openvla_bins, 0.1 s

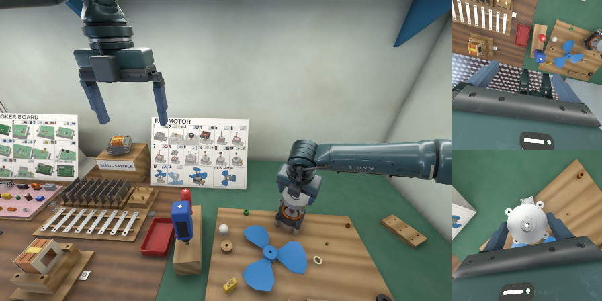R 221 139 597, 20 60 77, 83 31 -46, 79. L -183 -65 374, 0 84 54, 100 3 -4, 110. Base. Camera 587, 0 -84 -54

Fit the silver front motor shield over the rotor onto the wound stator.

128 128 128 122 128 127 163 128 128 128 128 128 128 255 128 128 128
